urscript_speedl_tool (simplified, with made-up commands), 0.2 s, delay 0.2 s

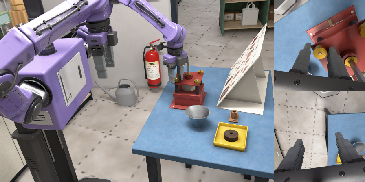R -132 342 751, 0 100 0, 22 0 98, 66. L 112 570 1070, -1 100 0, 87 0 50, 36. Base. Camera 710, -6 50 87, 99 11 0

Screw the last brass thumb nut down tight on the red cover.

right: speedl(in_tool([0.000, 0.000, 0.000, 0.00, 0.00, 0.00]), a=5)
right: rq_move(77)
left: speedl(in_tool([0.000, -0.001, 0.000, 0.01, -0.01, -2.06]), a=5)
left: rq_move(157)
set_base([0.000, 0.000, 0.00])
